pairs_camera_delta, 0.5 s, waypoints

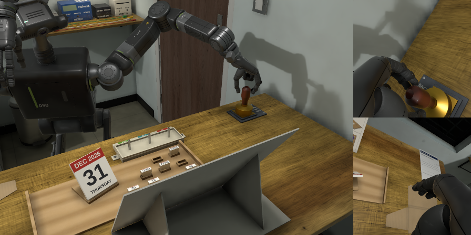R -424 -119 826, 0 85 53, 12 52 -84, 96, tips 15 -12 123, 21 106 124, 4 106 125, -13 107 122, -28 104 102. L 267 -107 1212, 0 85 53, -100 0 1, 40, tips 15 -20 124, 24 -74 125, 7 -75 126, -10 -41 64, -22 -40 57. Base. Camera 1475, 0 -85 -52

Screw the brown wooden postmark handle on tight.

R: position x=+1 y=+1 z=+0 rotation rx=+0.0 ry=+0.0 rz=+0.0 | L: position x=+2 y=+1 z=-1 rotation rx=-0.5 ry=-50.5 rz=-31.2 grip=+1 thumb thumb_x=+0 thumb_y=+0 thumb_z=+0 index index_x=+0 index_y=+0 index_z=+0 middle middle_x=+0 middle_y=+0 middle_z=+0 ring ring_x=+0 ring_y=+0 ring_z=+2 little little_x=+1 little_y=+0 little_z=+1 | base forward=+0 left=+0 turn_left=+0.0
